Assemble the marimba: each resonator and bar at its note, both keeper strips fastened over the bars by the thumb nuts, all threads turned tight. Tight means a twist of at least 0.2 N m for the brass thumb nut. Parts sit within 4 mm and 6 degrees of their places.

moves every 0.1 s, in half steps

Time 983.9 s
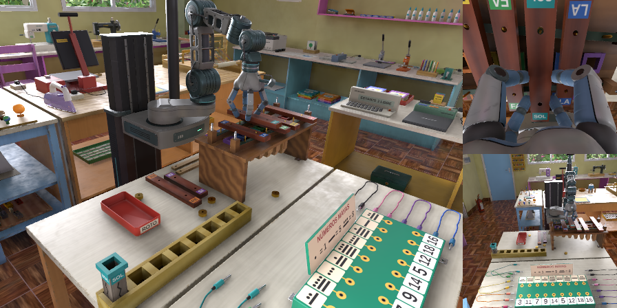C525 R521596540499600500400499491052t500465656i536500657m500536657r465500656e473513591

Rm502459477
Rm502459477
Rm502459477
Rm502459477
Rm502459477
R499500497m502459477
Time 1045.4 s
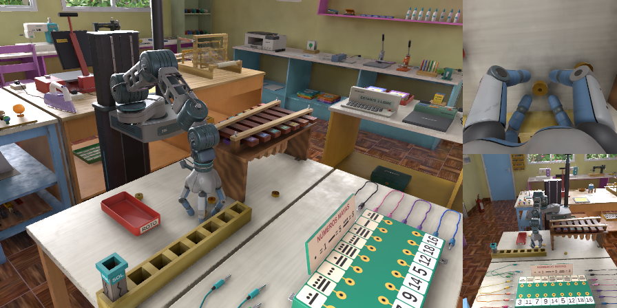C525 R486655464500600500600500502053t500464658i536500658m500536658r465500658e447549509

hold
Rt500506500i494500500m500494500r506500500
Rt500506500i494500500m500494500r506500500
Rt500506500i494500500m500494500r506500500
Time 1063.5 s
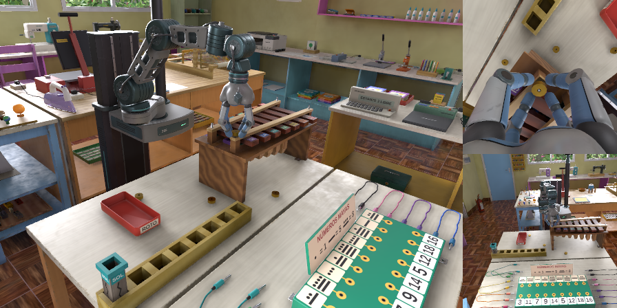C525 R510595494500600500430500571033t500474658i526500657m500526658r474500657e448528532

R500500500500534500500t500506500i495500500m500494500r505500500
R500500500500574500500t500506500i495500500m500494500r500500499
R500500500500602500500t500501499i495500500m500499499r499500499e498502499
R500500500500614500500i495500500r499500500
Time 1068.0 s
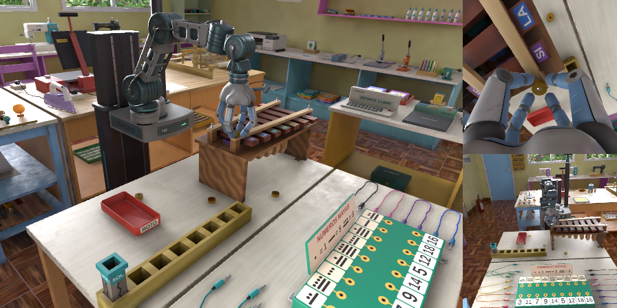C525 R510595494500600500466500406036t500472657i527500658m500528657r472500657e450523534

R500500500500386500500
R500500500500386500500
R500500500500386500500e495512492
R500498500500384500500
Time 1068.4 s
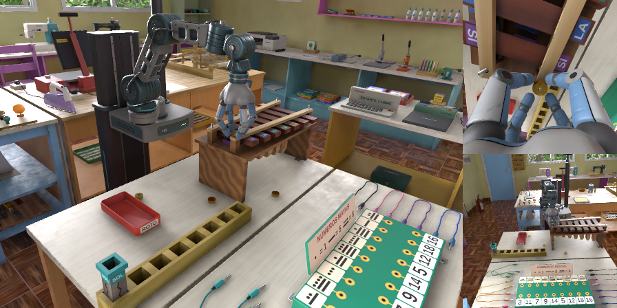C525 R510595494500600500547500412036t500473658i527500658m500528657r472500657e449524533

R500500500500386500500
R500500500500386500500
R500500500499386502500
R500500500499384502500
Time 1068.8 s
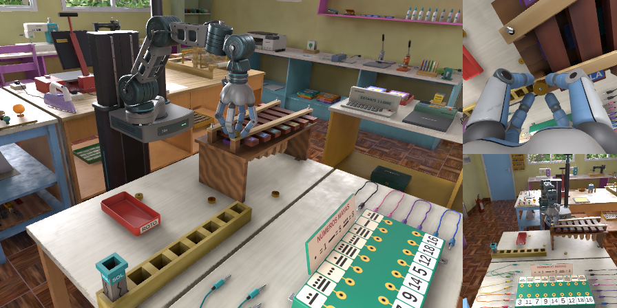C525 R510595494500600500597500475036t500473658i527500658m500528657r472500657e449526533

R502500501500384500500
R500500500500386500500
R498500499500386500500e496510495
R499500502500386500500
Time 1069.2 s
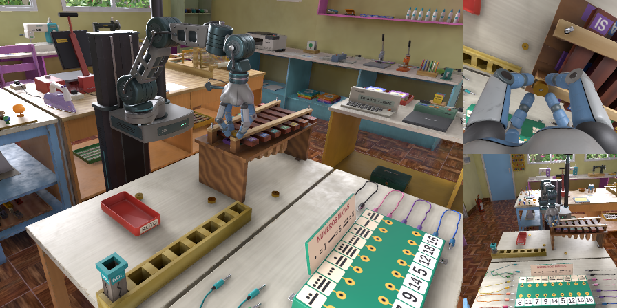C525 R510595494500600500583500555036t500473658i527500658m500528657r472500657e449527532

R500500500500386500500
R500500500500386500500
R500500500500384500500
R500498500500384500500
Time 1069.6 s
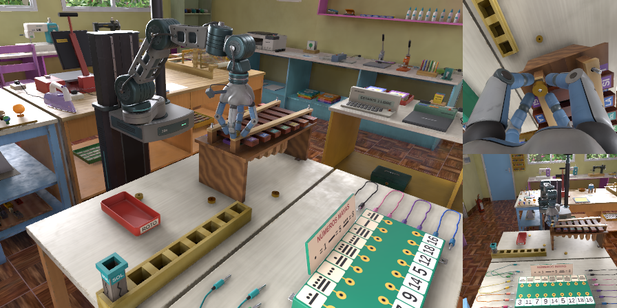C525 R510595494500600500515500599036t500473658i527500658m500528657r472500657e448528531

R500500500498386499500
R502500501498386499500
R500500500500394500500
R500500500500432500500
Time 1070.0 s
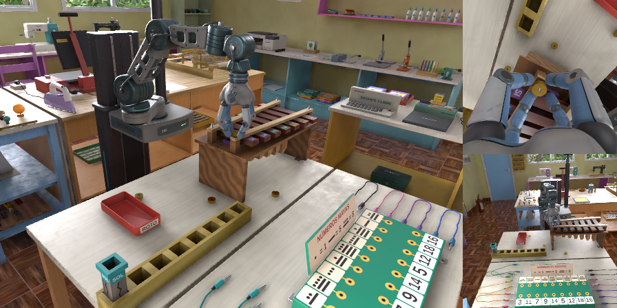C525 R510595494500600500438500579036t500473658i527500658m500528657r472500657e448528531

R500500500500474500500
hold
R500500500500500500500
hold
R500500500500502500500t500506500i495500500m500496500r505500500
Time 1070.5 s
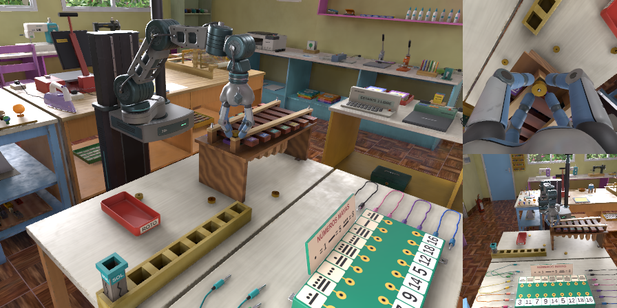C525 R510595494500600500429500571036t500473658i527500658m500528657r472500657e448528531

R500500500500508500500
R500500500500534500500t500506500i495500500m500496500r505500500
R500500500500574500500t500506500i495500500m500496501r505500500e501502498
R500498500500604500500t500500499i495500500m500496501r502500500
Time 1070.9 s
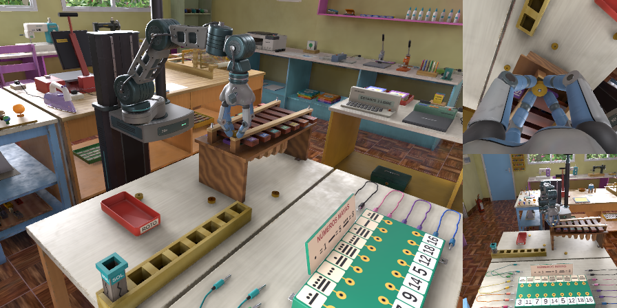C525 R510595494500600500451500587025t500479658i521500658m500523657r477500658e448528531

R498500499500614500500i497500500m500495500r499500500
R500500500500614500500t500506498i495500498m500495498r506500498
R500500500500614500500t500512496i487500493m500488493r514500493e500500500
R500500500500616500500t500516493i479500488m500480488r522500489
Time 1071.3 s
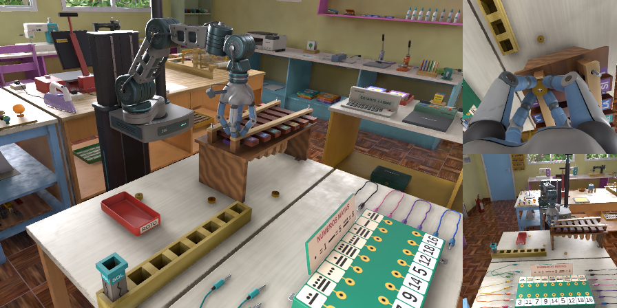C525 R510595494500600500530500595022t500481658i520500658m500522658r478500658e448527532

R500500500500616500500t500515493i478500488m500478488r522500489
R500498500500614500500
R501498498500614500500
R501498498500616500500
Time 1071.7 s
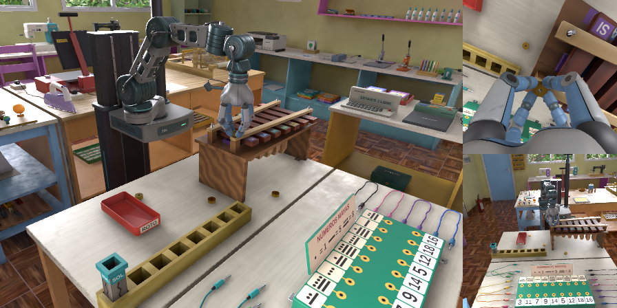C525 R510595494500600500591500542021t500482657i519500657m500521657r479500657e449526532

R501498498500616500500
R501498498500614500500e501502498
R500498496501614498500
R500498496499616497500
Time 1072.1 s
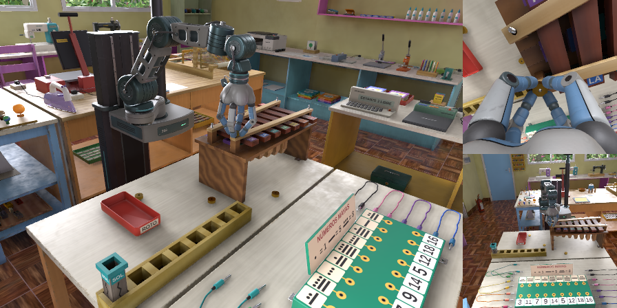C525 R510595494500600500592501461021t500482657i519500657m500521657r479500657e449526533

R500498496500616500500
R500498496500616500500
R499498494500616500500
R498498496498614499500t500515492i479501488m501480489r521501489
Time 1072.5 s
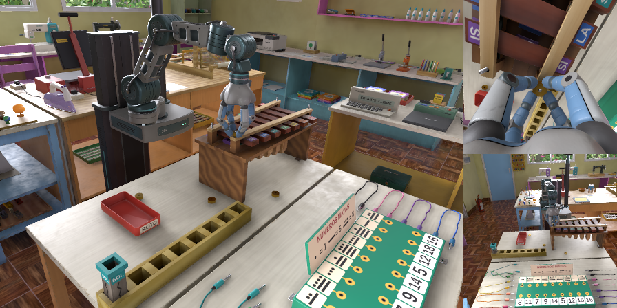C525 R510595494500600500532501405021t500481657i519500657m500521657r479500657e450524533

R498498496498614499500i479501488m501480489r521501489e497498501
R496498495500616500500i479501488m501480489r521501489
R496498495500616500500i479501488m501480489r521501489
R495498497500616500500i479502488m501480489r521502489
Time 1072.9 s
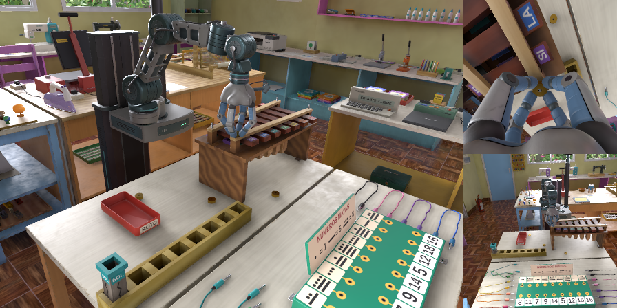C525 R510595494500600500452500412021t500481657i519500657m500521657r479500657e451524534

R495498497498616499500i480502489m501480490r521502489
R495498497500616500500i479502489m501480490r521502489
R496498500500616500500i480502489m501480490r521502489
R496498500500616500500i480502489m501480490r521502489e500498504
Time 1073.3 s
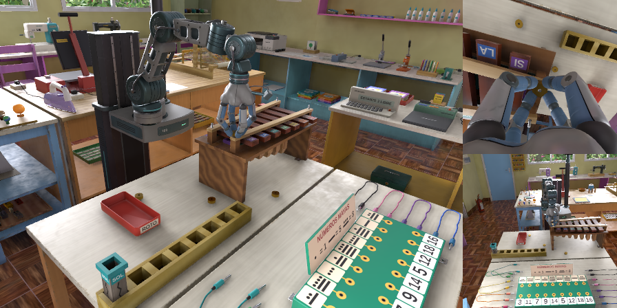C525 R510595494500600500403500477021t500481657i519500657m500521657r479500657e451522535

R496498500500614500500i480502489m501480490r521502489
R496496500500590500500t500516492i480502489m501480490r521502489
R496496500499546502500i480502489m501480490r521502489
Ri480502489m501480490r521502489
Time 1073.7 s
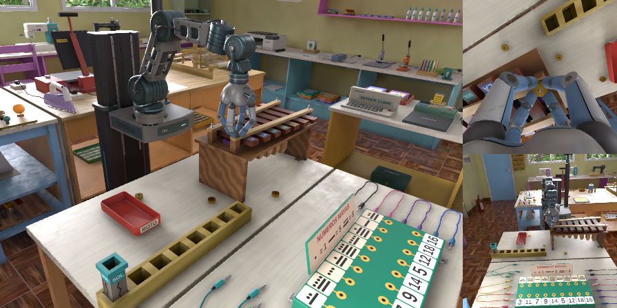C525 R510595494500600500407501538021t500482657i519500657m500521657r479500657e452522536

Ri480502489m501480490r521502489
Ri480502489m501480490r521502489
Rt500512494i484502492m501485493r516502492
R496498500500494500500t500504498i495501498m500495498r506501498
R496498500502482501500t500499500i501500500m500501500r499500500
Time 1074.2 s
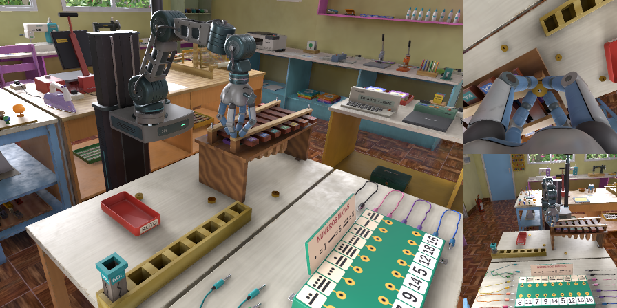C525 R510595494500600499407501536022t500481657i520500658m500522658r478500658e452522536

R497498501502446501500t500497500i503500500m500503500r497500500
R497500501500408500500t500496500i505500500m500505500r495500500
R497500501500388500500t500493499i507500499m500506499r494500499
R497500501500384500500t500494500i505500500m500503500r496500500
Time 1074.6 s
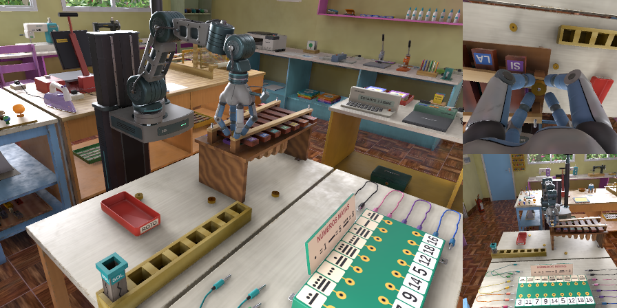C525 R510595494500600500404500472034t500474657i525500657m500527657r473500657e451522535

R500500500500384500500t500496500r499500500
R500500500500386500500t500499500r501500500e494508491
R500500500500386500500t500501500
R500500500500386500500
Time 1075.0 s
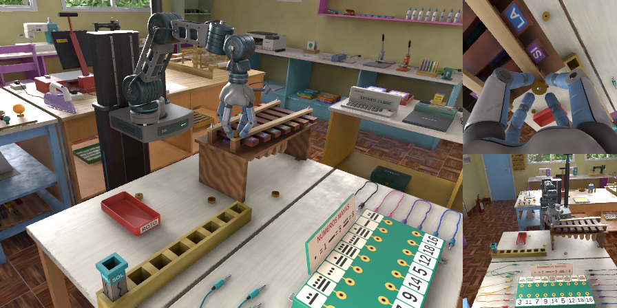C525 R510595494500600500456500410036t500472657i527500658m500527657r473500658e450523534

R500500500500384500500
R500500500500384500500
R498500499500386500500
R500500500500386500500e497510493
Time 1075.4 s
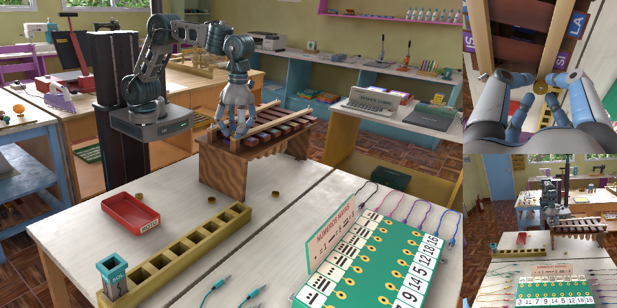C525 R510595494500600500538500407036t500473657i527500658m500527657r473500657e450524533

R502500501500386500500
R500500500500386500500
R500498500500386500500
R500500500500386500500
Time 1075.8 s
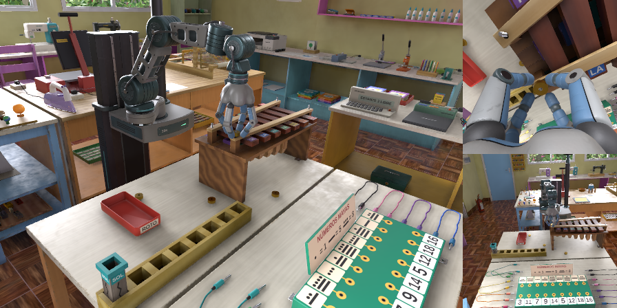C525 R510595494500600500594500465036t500473657i527500658m500527657r473500657e449525533

R500500500500384500500
R500500500499384502500
R500500500499386502500
R500500500500386500500e496510495
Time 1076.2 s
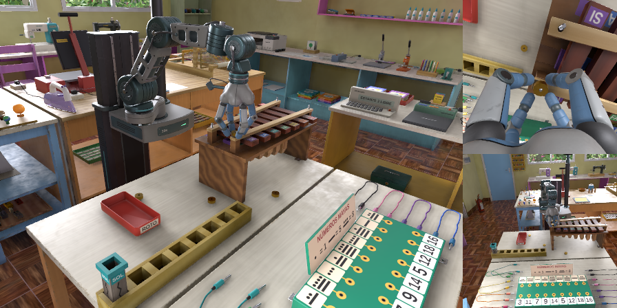C525 R510595494500600500589500546036t500473657i527500658m500527657r473500657e449526532

R500500500500386500500
R500500500500386500500
R502500501500386500500
R500500500500384500500
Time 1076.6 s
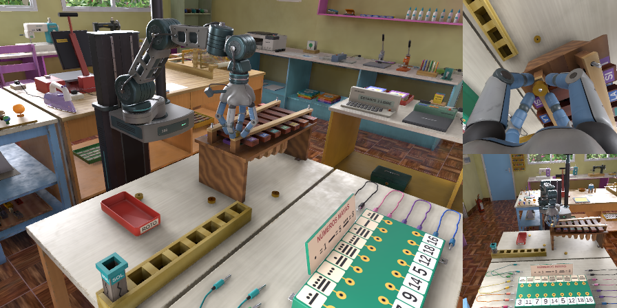C525 R510595494500600500525500597036t500473657i527500658m500527657r473500657e449528532

R497498501500384500500
R500498500500386500500
R502500501498386499500e498508499
R500500500500392500500
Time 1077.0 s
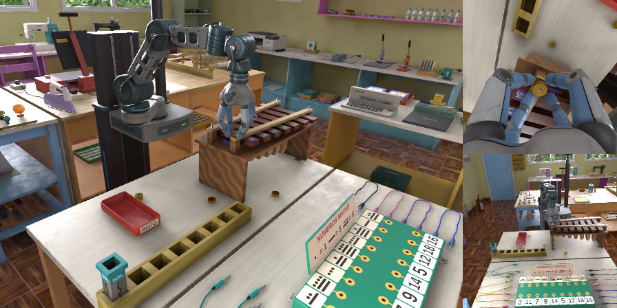C525 R510595494500600500446500584036t500473657i527500658m500527657r473500657e448528532

R500500500500432500500
R502500501500474500500
hold
hold
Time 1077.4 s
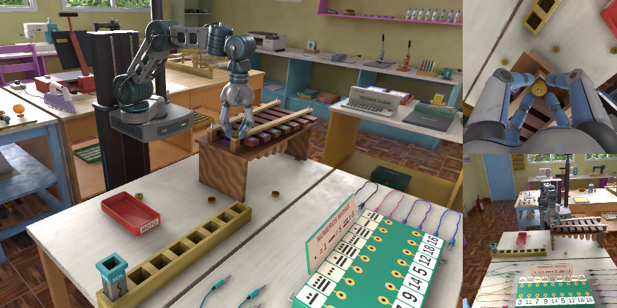C525 R510595494500600500429500571036t500473657i527500658m500527657r473500657e448529532

hold
R501500498500506500500t500505500i495500500m500495500r505500500
R500500500500516500500
R500500500500552500500t500505500i495500500m500495500r505500500
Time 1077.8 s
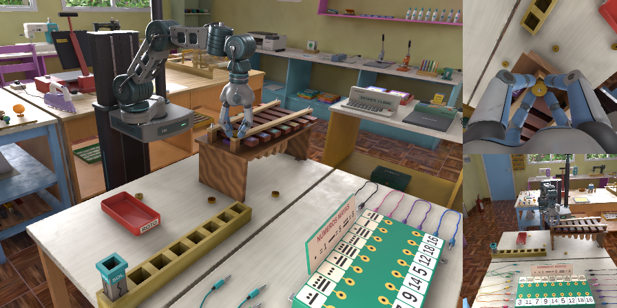C525 R510595494500600500436500577027t500477657i523500658m500524658r476500658e448529531

R500500500500592500500t500505500i495500500m500495500r505500500
R498500499500612500500t500505500i495500500m500495500r506500500
R498500499500614500500t500500499i497500500m500499500r500500499
R500500500500614500500t500505497i492500496m500491496r509500496
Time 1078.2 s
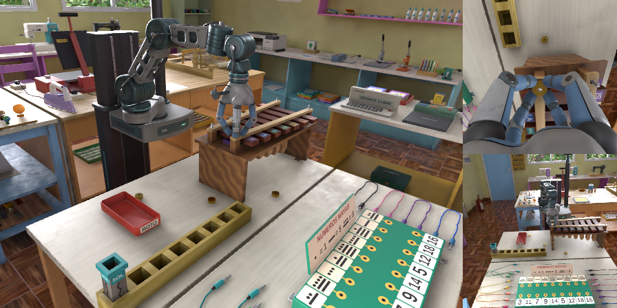C525 R510595494500600500510500600024t500479658i520500658m500522658r477500658e449527532

R500502500500616500500t500510494i484500491m500483491r517500491e498502499
R500500500500616500500t500514493i479500488m500478488r523500488
R499498497500616500500
R499498497500616500500
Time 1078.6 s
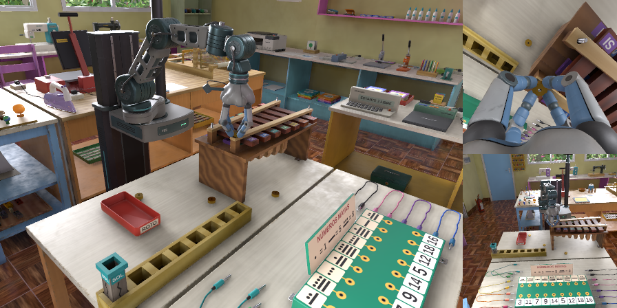C525 R510595494500600500580500559021t500480656i519500657m500520657r479500657e449527532

R499498497500616500500
R499498497500616500500r521500489
R499498497500616500500e500500500
R499498497500616500500
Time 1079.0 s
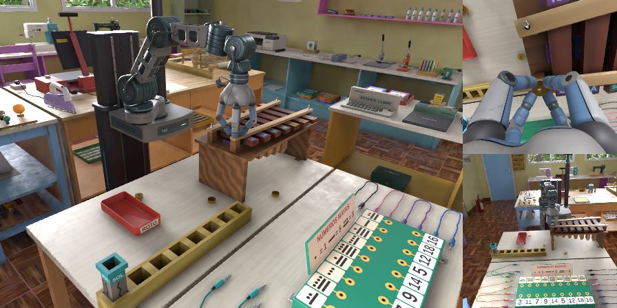C525 R510595494500600500598500481021t500480656i519500657m500520657r479500657e449526532

R499498497500616500500
R499498497500616500500
R498498496500618500500
R498498496500620500500
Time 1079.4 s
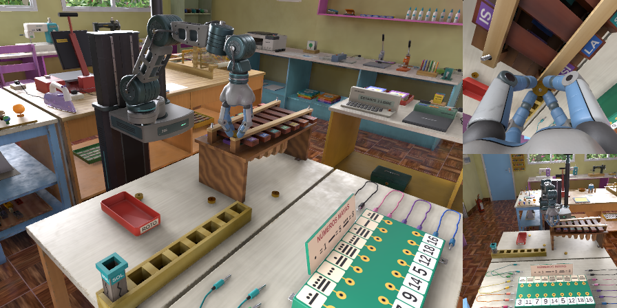C525 R510595494500600500553500415023t500480657i521500658m500522658r479500657e450525533

R499498497500620500500e499498502
R499500497500618500500t500513494i477500487r520500489
R498498499500618500500
R498500499500618500500
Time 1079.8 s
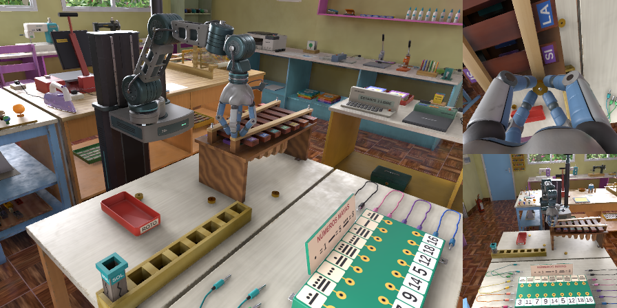C525 R510595494500600500472500404022t500479657i522500658m500520657r480500657e450524533

R499500497500618500500
R499500497500618500500r518500490e502498501
R498498499500618500500
R498500499500618500500i478500489m501481490r520500490
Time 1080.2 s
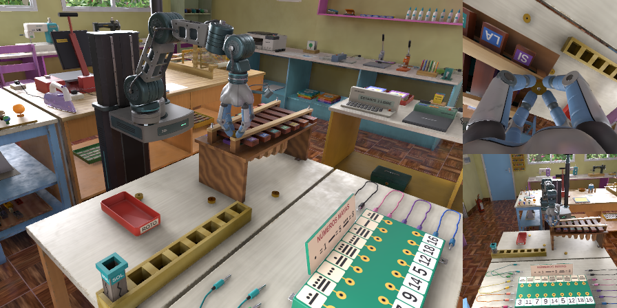C525 R509595494500600500410501456022t500477658i520500657m500518656r479500657e450523534

R502500501500618500500
R502500501499618502500t500516492i480499489m501484491
R500500500499610502500e504498505
R498500499500572500500t500514493i480499489m501481490r521499489
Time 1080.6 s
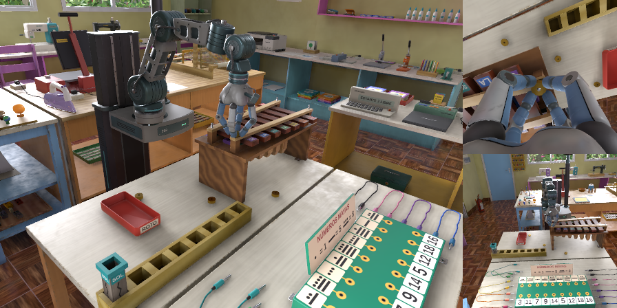C525 R510595494500600500405500532022t500478657i519500657m500519657r478500658e451522535

R500500500500530500500i480499489r523499488
R500500500500508500500t500515493i481499490r523499488
Ri481499490r523499488
Ri481499490r522499488
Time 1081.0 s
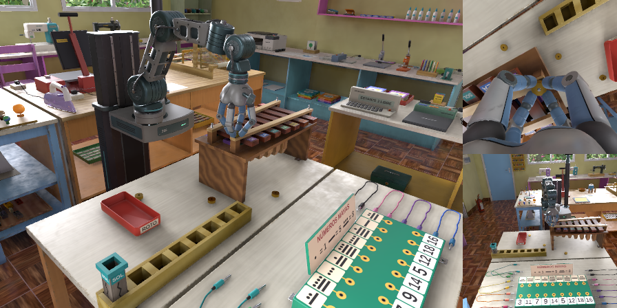C525 R510595494500600500407500538021t500479657i519500657m500519657r478500658e451522535

R500500500500498500500t500507497i490499496m500490496r512499495
R500500500500494500500t500499500i500500499m500499500r500500501
R500500500500468500500t500498500i502500500m500502500r498500500
R500500500500426500500t500496500i504500500m500504500r496500500
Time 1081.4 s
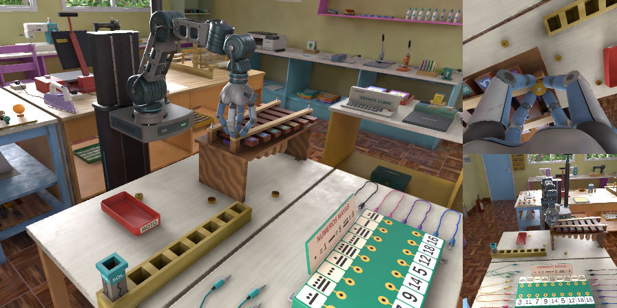C525 R510595494500600500402500522026t500476657i521500657m500522657r476500659e451522535

R500500500500396500500
R500500500500386500500
R500500500500386500500i503500500m500503500r498500499
R500500500500386500500t500499500i503500500
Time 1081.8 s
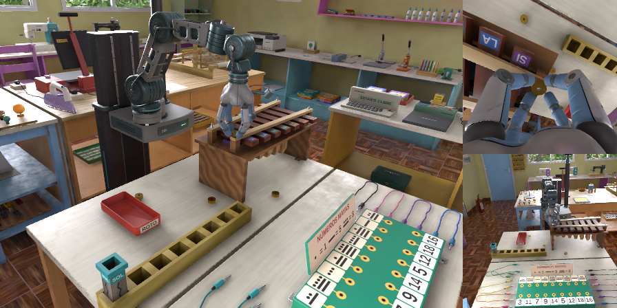C525 R510595494500600500417500444032t500474657i525500657m500525657r473500658e451523535

R500500500500386500500e493508493
R500500500500386500500
R498500499500384500500m500501500
R500500500500384500500i501500500
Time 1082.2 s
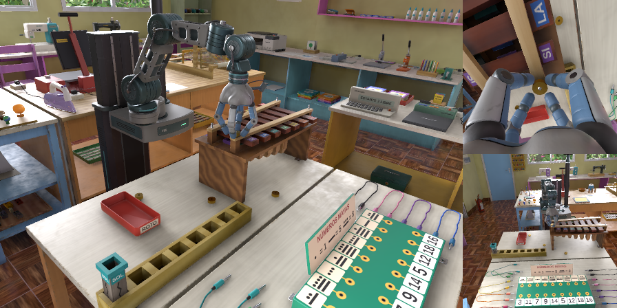C525 R510595494500600500487500401034t500473657i526500657m500526657r473500657e450524534

R502500501500386500500
R500500500500386500500
R500500500500384500500e497510493
R500500500500384500500
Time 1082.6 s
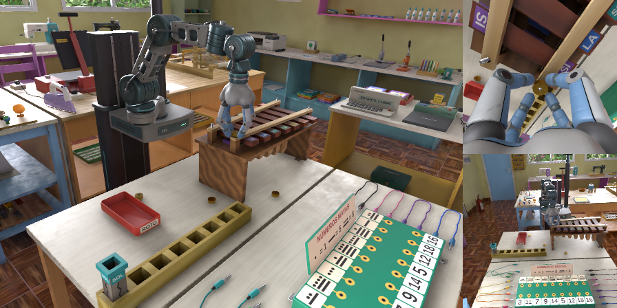C525 R510595494500600500565500424034t500473657i527500657m500527657r473500657e449525533

R500500500502386501500
R502500501502386501500
R500500500500386500500
R498500499500386500500
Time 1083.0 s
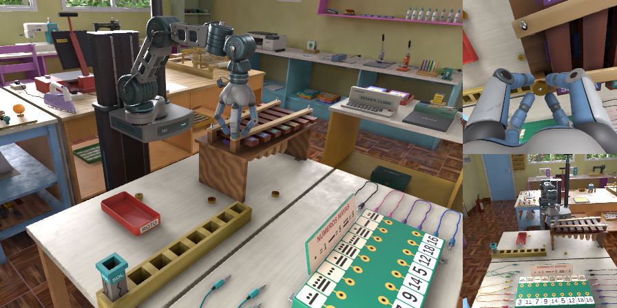C525 R510595494500600500600500496034t500473657i527500657m500527657r473500657e449526532

R500500500500386500500
R502500501500386500500e497510498
R500500500500384500500
R498500499500384500500
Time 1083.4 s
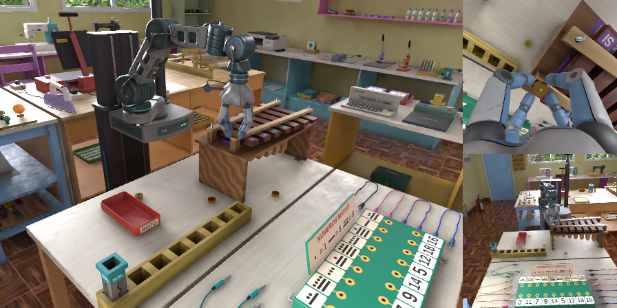C525 R510595494500600500570500572034t500473657i527500657m500527657r473500657e449527532

R500500500500386500500
R502500501498386499500
R500500500498386499500
R500500500500386500500
